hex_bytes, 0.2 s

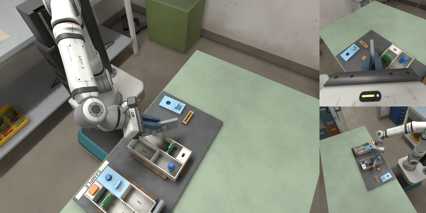R -33 586 321, 76 62 19, 25 0 -97, 11. Camera 722, -3 83 55, 100 4 0

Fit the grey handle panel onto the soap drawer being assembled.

7677B876295F8036E0FFF
